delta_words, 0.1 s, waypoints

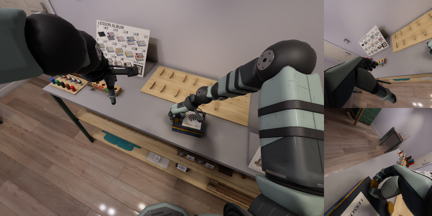R 71 584 402, 0 100 -1, -98 0 18, 19, tips 12 23 104, 19 55 105, 5 54 104, -9 34 53. L -148 305 322, 0 100 0, 21 0 -98, 81, tips 13 10 103, 18 -89 104, 3 -89 105, -11 -90 102. Base. Camera 1457, 0 78 63, 100 0 0

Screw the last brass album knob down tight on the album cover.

R near 1 cw 35 tipright 1 close 15t503517495i499489497m500491497r500500498 L right 0 tipaway 0 B500500500
